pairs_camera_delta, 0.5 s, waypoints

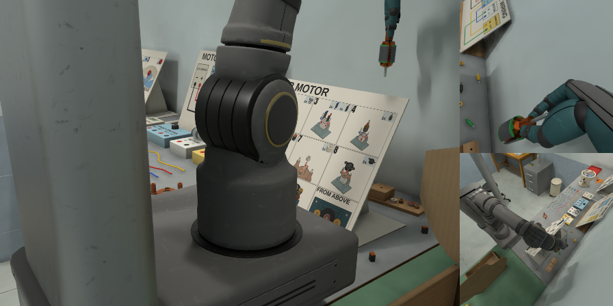R 321 -241 873, 0 95 31, 20 -30 93, 2, tips 14 29 104, 14 51 105, 5 37 53. Base. Camera 411, -1 -95 -30

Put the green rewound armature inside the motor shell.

position x=-35 y=-1 z=-35 rotation rx=+1.0 ry=+34.5 rz=+10.9 grip=-2 thumb thumb_x=+2 thumb_y=+16 thumb_z=-6 index index_x=+2 index_y=-16 index_z=-6 middle middle_x=+0 middle_y=+0 middle_z=+0
